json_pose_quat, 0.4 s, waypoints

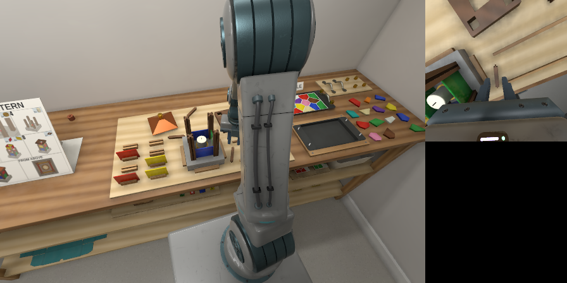R 424 -89 89, 0 0 -100, -42 -91 0, 26. Camera -3 128 682, 59 -18 -78, -29 -96 0
{"arm": {"position": [0.424, -0.089, 0.089], "rotation": [0.000, 0.977, -0.215, -0.002], "gripper": 0.026}}

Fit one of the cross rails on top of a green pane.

{"arm": {"position": [0.423, -0.089, 0.026], "rotation": [0.001, 0.977, -0.215, 0.000]}}
